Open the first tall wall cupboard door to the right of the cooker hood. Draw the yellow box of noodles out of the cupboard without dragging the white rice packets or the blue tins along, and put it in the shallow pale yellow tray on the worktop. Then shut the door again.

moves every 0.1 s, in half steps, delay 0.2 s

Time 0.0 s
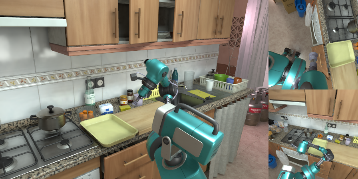C518 R500585459444583492439466571040e547585518

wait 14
R500496500
R503484500e511484498
R504470501e520468497
R504458501500500503500e522458497
R504450501e522452494
R503446500e520450493
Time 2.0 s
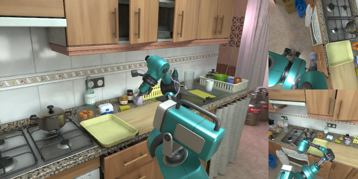C518 R501578459443582492439465571040e551578517

R503452500e516452495
R502460501499500502500e516456499
R502460501e517456500
R503460500e518452499
R503462500e520452500
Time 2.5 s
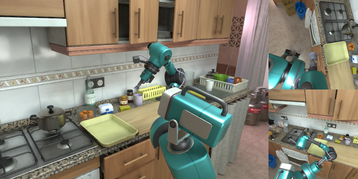C518 R502565459442581491440465571040e556565516

R502464501e520450500
R500462500e521448498
R498460499e522446494
R493468500e522448494
R488482499500500497500e518452496
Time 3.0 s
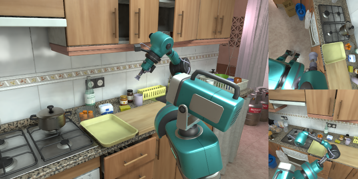C518 R503553459443581491439465571040e562551515

R487498498501500496500e505470496
R491504498
hold
hold
R504496501
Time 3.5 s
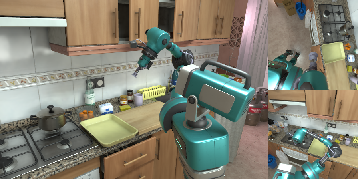C518 R500552459445583492439466571040e563544514

R500498503
R495496516502504504500e496508509
R490490534504510508500e491514518
R481484556507516515500e499518522
R474480575509520519500
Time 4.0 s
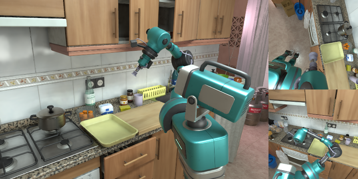C518 R499551463442581495442463573040e562545516

R472478589511524523500
R467476595512526524500
R467474595512526524500
R469476596512528524500
R470474597512528524500
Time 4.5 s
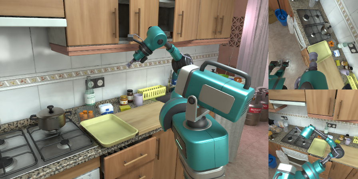C518 R490545487428567517469447579040e565551522

R470474597514526525500
R472474599514528525500
R475474598512528524500
R476472597512526524500
R478474598514526525500
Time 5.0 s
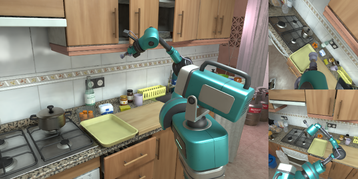C518 R482538514422547543502435576040e567556525

R479474599513528527500
R480472597513528527500
R482472596512528524500
R483474594512528524500
R484472595514526525500
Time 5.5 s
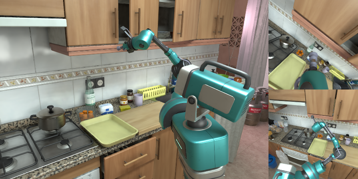C518 R476531541428523566536431563040e566558527

R483474597514526525460
R480476592512524521500
R474480583510520517500
R472488569506512512500
R469496552
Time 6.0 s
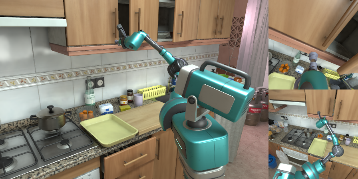C518 R471524567443502582562436545000e558557528

R469498542
R472498534
R479500525
R488500516
R492500511
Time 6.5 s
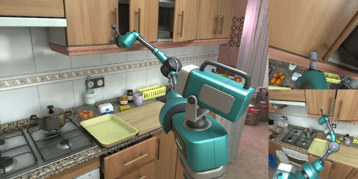C518 R463524578444500583564436543000e549557527

R493500510
R494500505
hold
hold
R499500494500504500500
R505500486500508500500
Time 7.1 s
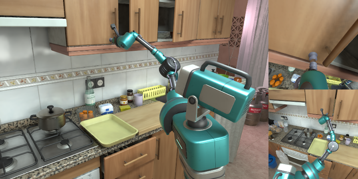C518 R462524580444500583564436543000e548557527

R515500473500510500500
R521500461500512500500e515490493
R524500453498516499500e514484488
R524500451498520499500
R523500445500520500500
